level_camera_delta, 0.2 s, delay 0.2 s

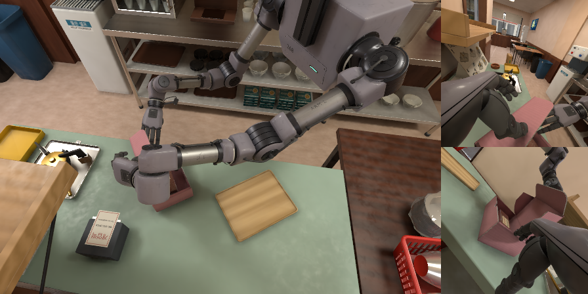R -275 821 585, -19 90 -38, 9 -37 -92, 96, tips 15 -12 123, 26 108 123, 5 106 125, -16 106 122, -40 102 103. L -263 628 385, -1 67 74, 100 0 1, 56, tips 15 -11 124, 24 -82 126, 5 -83 125, -14 -83 122, -36 -83 109. Base. Camera 885, 0 83 56, 100 0 0

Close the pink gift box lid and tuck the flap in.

R502506500502500500500t500501500i500496502m500500500r500500500l500500500 L536547517500500500501t500500500i500500500m500500500r500500500l500500500 B500500500
